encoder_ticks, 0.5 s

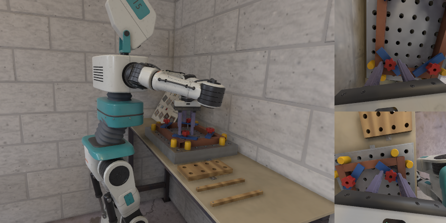R joints 67 66 -71 139 -98 96 8, 302 -239 112, 1 0 -100, -89 45 -1, 52. L joints 91 5 -96 73 93 -85 -18, 492 -19 112, 0 0 -100, -100 -7 0, 52. Torso joints 389. Base. Camera -353 -1058 424, 54 82 -19, 84 -54 3
2811,2795,1243,3629,935,3137,2138,52,3082,2109,959,2881,3102,1084,1838,52,389,0,0,2048

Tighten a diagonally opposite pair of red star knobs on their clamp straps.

2819,2798,1234,3629,940,3130,1376,52,3090,2109,947,2883,3110,1092,2548,52,389,0,0,2048
